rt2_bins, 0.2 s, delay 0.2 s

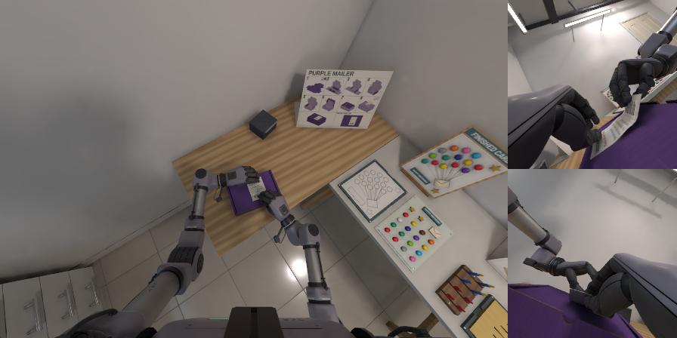R 375 -33 99, 58 63 -52, 54 18 82, 0, tips 15 39 124, 21 50 125, 5 51 125, -11 50 121, -28 48 109. L 454 -7 95, 13 -77 -63, -11 62 -78, 9, tips 15 -35 124, 21 -58 126, 5 -59 126, -12 -58 121, -31 -60 110. Base. Head 0 69. Camera 216 0 856, 36 0 -93, 0 -100 0

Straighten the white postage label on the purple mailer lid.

0 128 128 128 128 128 128 255 128 128 128 128 128 128 128 128 128 128 128 128 128 128 128 129 128 125 128 128 128 232 128 128 128 128 128 128 128 128 128 128 128 128 128 128 128 128 128 128 128 128
